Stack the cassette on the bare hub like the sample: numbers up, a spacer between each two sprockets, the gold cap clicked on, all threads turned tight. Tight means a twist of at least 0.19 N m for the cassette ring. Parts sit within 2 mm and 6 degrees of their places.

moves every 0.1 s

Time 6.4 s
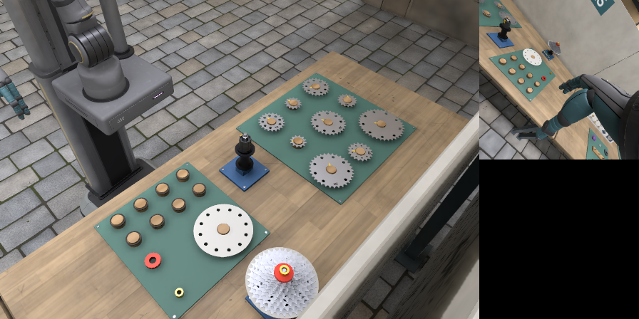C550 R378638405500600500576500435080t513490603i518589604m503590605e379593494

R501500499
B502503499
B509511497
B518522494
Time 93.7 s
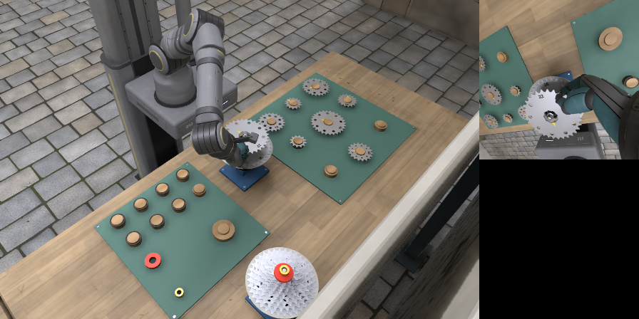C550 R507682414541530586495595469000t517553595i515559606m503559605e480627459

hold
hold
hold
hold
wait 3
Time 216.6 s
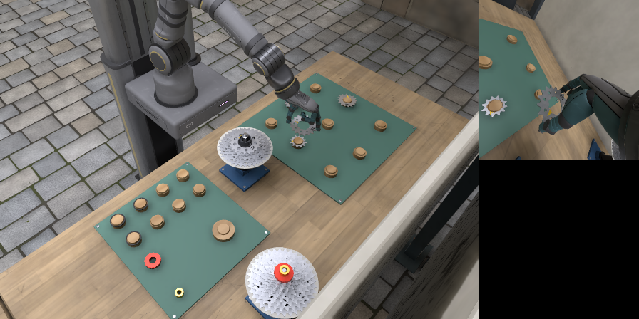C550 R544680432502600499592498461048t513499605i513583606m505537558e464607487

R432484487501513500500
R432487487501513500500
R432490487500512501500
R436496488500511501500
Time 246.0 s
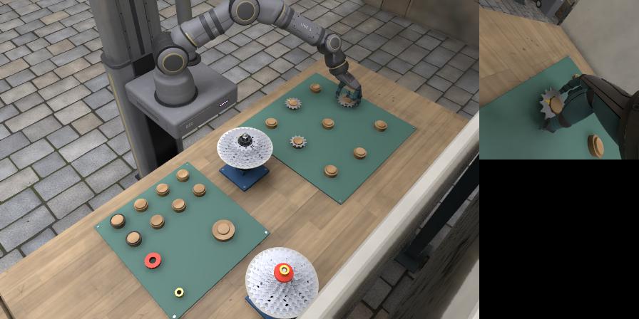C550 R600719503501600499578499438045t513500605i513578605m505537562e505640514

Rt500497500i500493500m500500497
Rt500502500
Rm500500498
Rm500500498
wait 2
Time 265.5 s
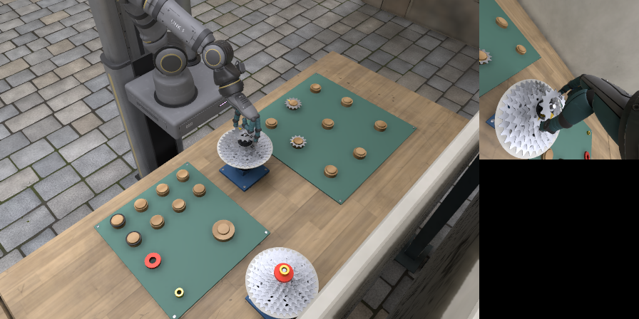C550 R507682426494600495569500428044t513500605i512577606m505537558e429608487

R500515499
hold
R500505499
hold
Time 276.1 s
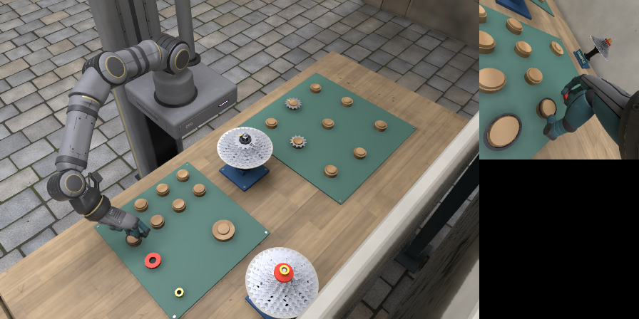C550 R434715366500600500596500473030t513509591i513569591m505536563e417648445

R500515501
R501516501e494510500
R501514500499500500500
R501509500
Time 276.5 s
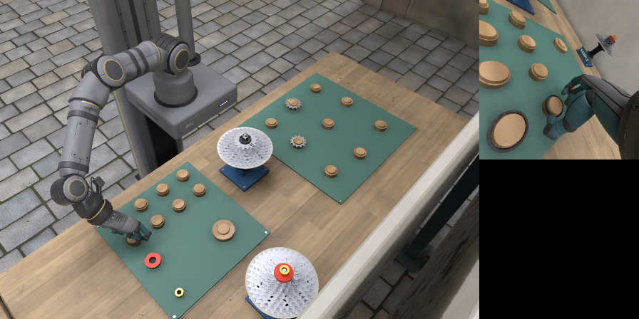C550 R433720367500600500596500473030t513509591i513569591m505536563e415650445

hold
R500501500
hold
R500500500
hold
Rt500505499i500495500
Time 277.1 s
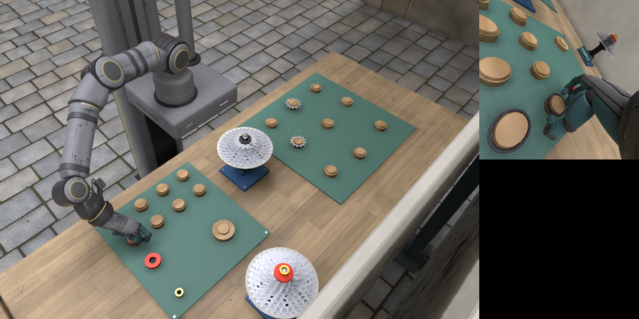C550 R433721367500600500596500473030t513509591i513569591m505536563e415651445

Rt501510499
hold
Rt500503500i500495500
Rt499496500i500499500
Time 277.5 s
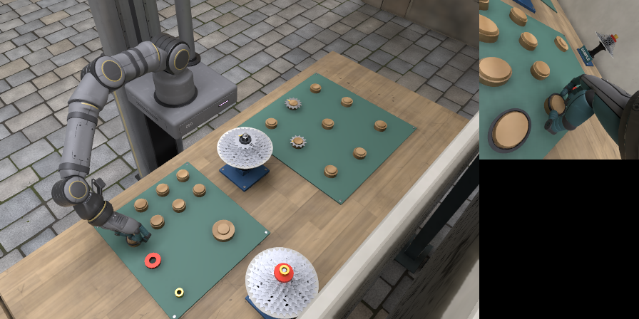C550 R433721367500600500596500473021t514517590i513565591m505536563e415651445

Rt499498500i500497500m500500499
Rt500500499m500500497
Rt500502499i500497499
Rt501503500m500500497
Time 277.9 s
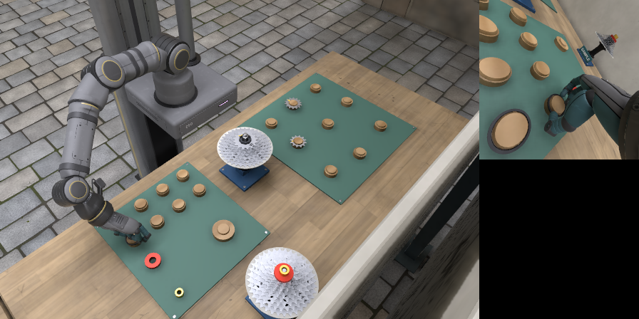C550 R433721367500600500596500473022t513515590i514563591m505537561e415651445

Ri500497499m500500497
hold
Rm500500497
hold
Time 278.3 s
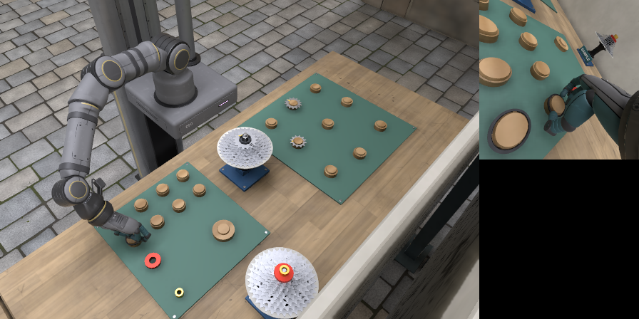C550 R433721367500600500596500473022t514515591i514563591m505537557e415651445

R500496500
R500492500
R501488500e496498503
R501486500e495499503
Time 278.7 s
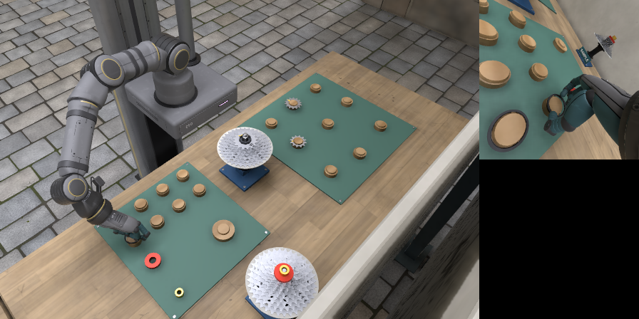C550 R433719367500600500596500473022t514515591i514563591m505537556e415650446

R503481501e495495505
R505476504e494491506
R512468510e492482513
R521462516t499503499i500496500e492474519
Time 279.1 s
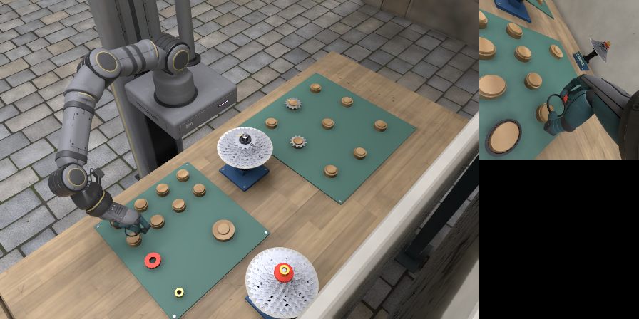C550 R435711369500600500596500473022t514515591i514563591m505537556e413648448

R531457524
R538457531
R544460536
R547464539
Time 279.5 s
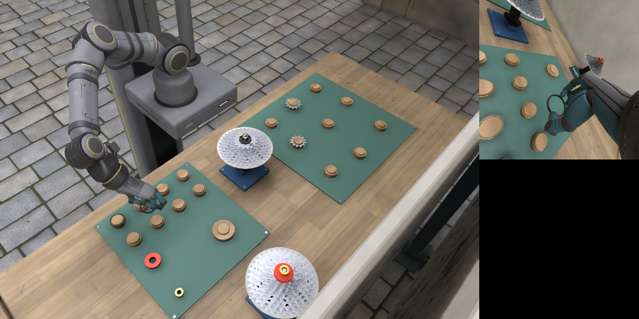C550 R448697378500600499596500473022t513515591i513563592m505537556e411635457

R549468540
R550471541
R551474541e518466529
R552476542e521468529
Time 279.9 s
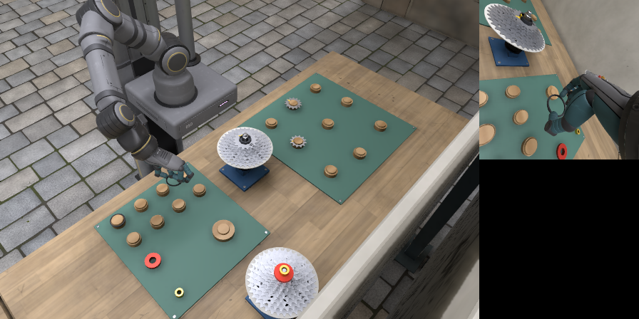C550 R464687391499600499596500473022t513515591i513563592m505537556e415622467

R552478542e523470528
R553480543e523473528
R553482543e524476528
R554485543e524480527
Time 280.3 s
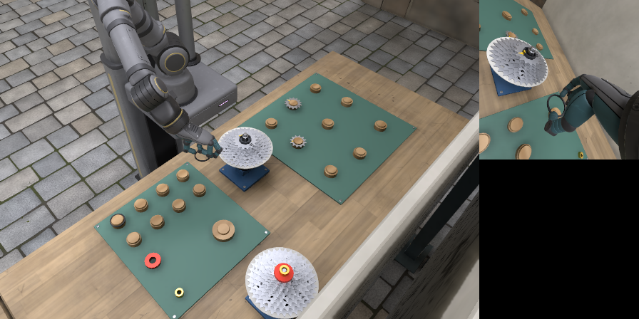C550 R479681404499600499596500473022t513515591i513563592m505537556e423613477

R553488543e523483526
R553492543e521487523
R550497541e518490518
R546503537
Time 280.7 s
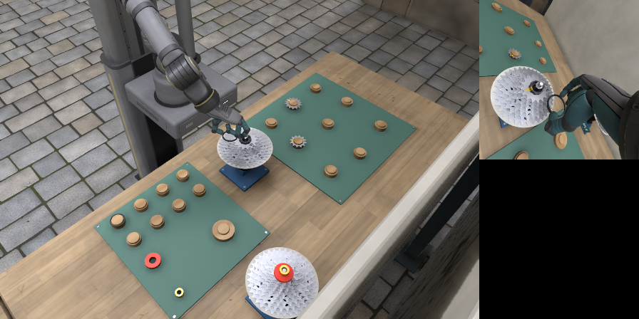C550 R498678419499600499596500473022t513515591i513563592m505537556e431608485

R535509529
R525515520
R514517511
R506518505
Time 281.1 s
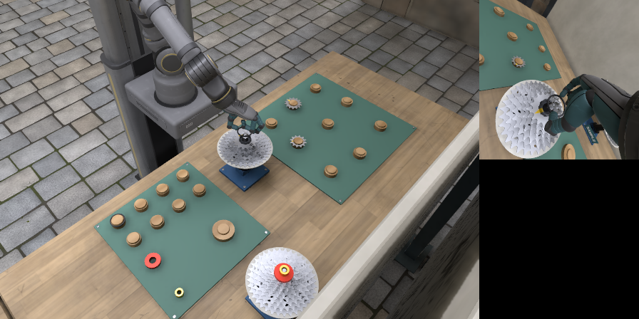C550 R507683426500600500596500473022t513515591i513563592m505537556e434606486

R502517501
R500515500
R500510499
hold
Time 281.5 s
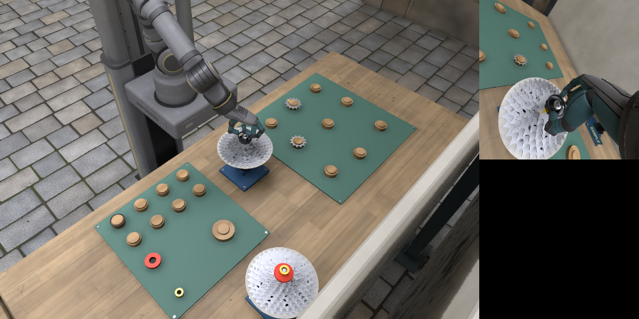C550 R507687426500600500596500473022t513515591i513563592m505537556e435607485

hold
hold
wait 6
R502501499506500503500
R503502498510500506500
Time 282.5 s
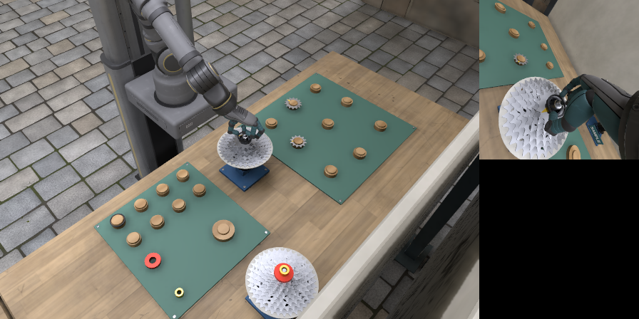C550 R507687426499600501596501473022t513515591i513563592m505537556e436607484

R503502498510500506500
R502502498506500505500
R499502499
hold
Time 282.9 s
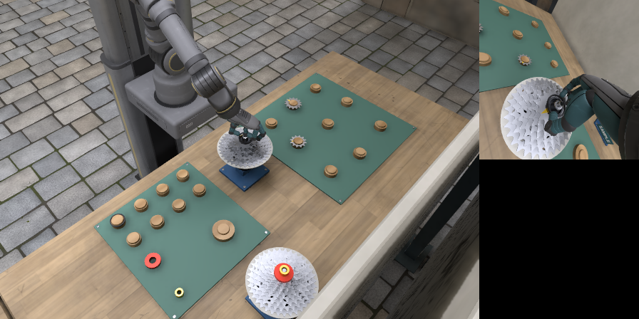C550 R507688426493599510596509473022t513515591i513563592m505537556e441606482

R499502500500500499500
R499502500499500496500
R499503500498500492500
R499504499497500489500
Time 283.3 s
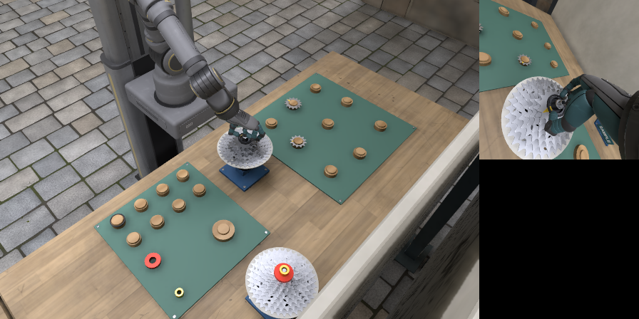C550 R507689426497600509596506473022t513515591i513563592m505537556e439607481

hold
hold
hold
R500500500500500499500
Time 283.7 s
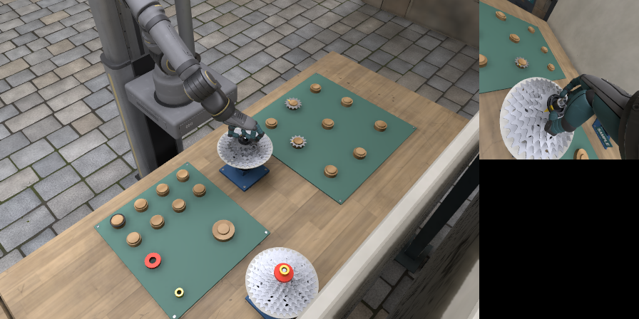C550 R507690426504600507596498473022t513515591i513563592m505537556e434608480

hold
hold
hold
Rt500502499i501498499
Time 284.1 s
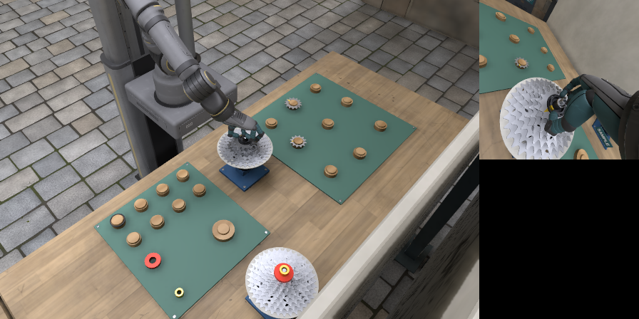C550 R507690426505600507596497473022t513515591i513563592m505537556e434608480

Rt500499500i500499500
Ri500501500
Rt500498500i500502500
Rt500497500i500503500
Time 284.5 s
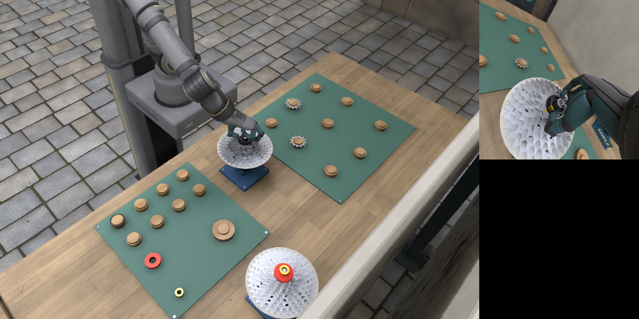C550 R507690426505600507596497473024t513514591i514564592m505537556e434608480

Rt498497500i499504500
Rt500495501i499506500m500500502
Rm500501504
Rm500501505
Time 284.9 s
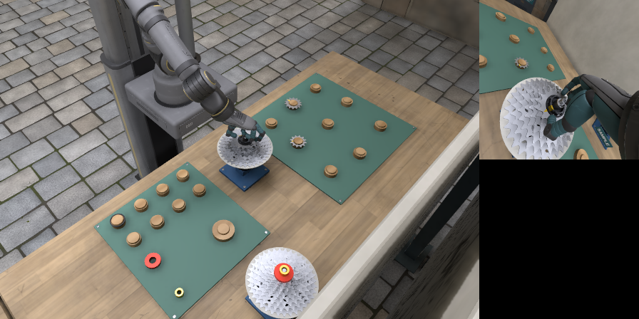C550 R507690426505600507596497473031t513509592i513569592m505537557e434608480

Rm500501506
R501501500
Rm500500505
Rm499500506
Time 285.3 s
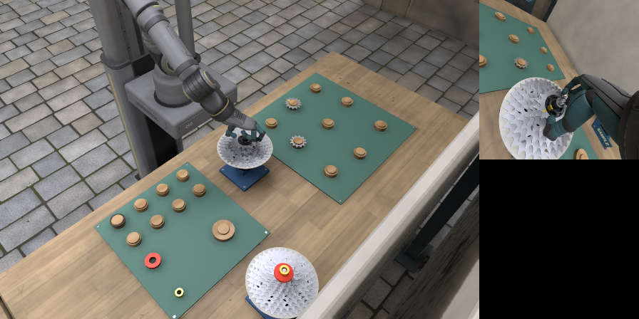C550 R507690426505600507596497473032t513508592i513570592m505537562e434608480

hold
Rm500500504
Rm500500502
R501499500
R502495502
R504489506499498500500m500500499
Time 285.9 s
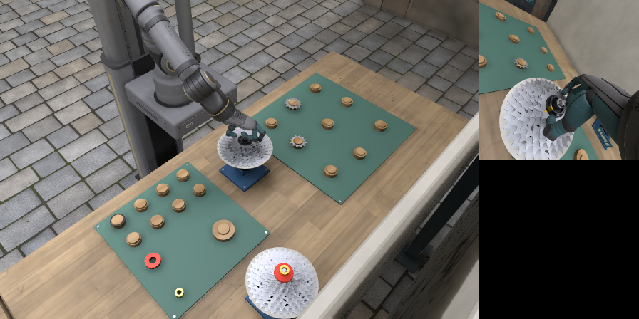C550 R507689426505600507596497473032t513508592i513570592m505537566e434608480

R510485516499495500500
R516484527499491501500m500499497
R524487539499486501500
R529491548499482501500m500500498
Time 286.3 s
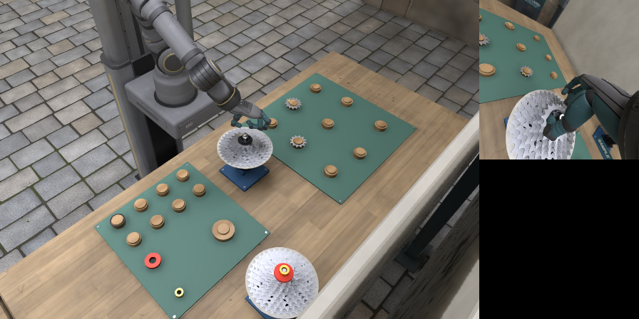C550 R510685432504600506598498479032t513508592i513570592m505537564e434607484

R533496554499479500500
R534500556499478500500
R534505557499477500500
R534508558499477500500
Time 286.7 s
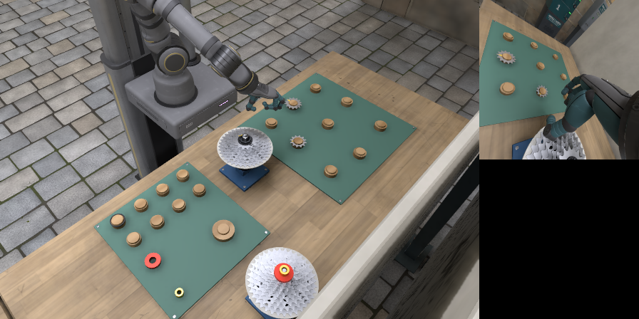C550 R523684451501600505600498505032t513508592i513570592m505537563e436607484

R534511557499477500500
R534513556499478499500
R532515552499479499500
R529515548499480499500e533499501
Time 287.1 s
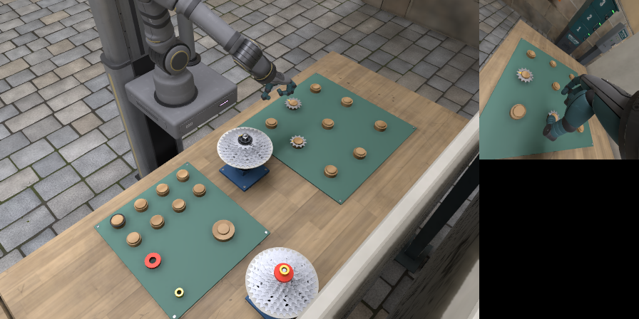C550 R534688470500600504595499530032t513508592i513570592m505537563e445606483

R527516545499481499500e529504487
R527520545499480499500e527510471
R528525546499479499500e532515462
R528532546499479499500
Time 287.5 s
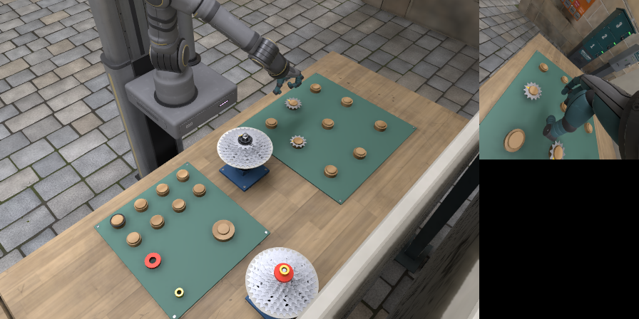C550 R543694484501600502586498551032t513508592i513570592m505537563e455608477

R526537543499480499500
R520539536499483500500
R514537526499487500500
R508530516499492500500
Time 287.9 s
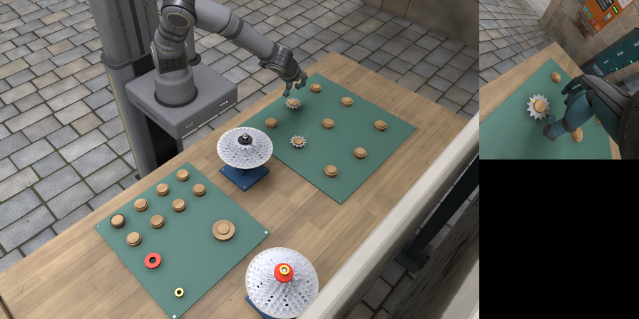C550 R550706496500600501574499567032t513508592i513570592m505537563e469615467

R504521508e515514487
R501512503500498499500e507509491
Re502505494
hold
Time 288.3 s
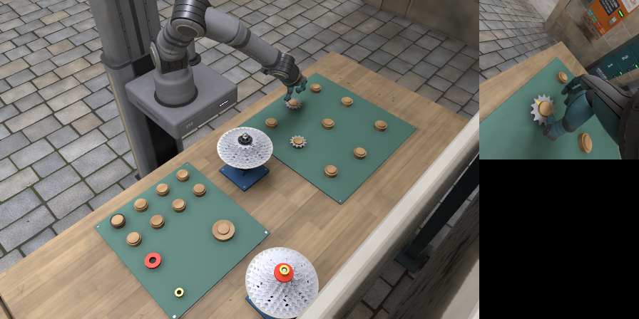C550 R551712498501600501572499570032t513508592i513570592m505537563e473619463

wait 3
R499499499
hold
hold
R499499500
hold
hold
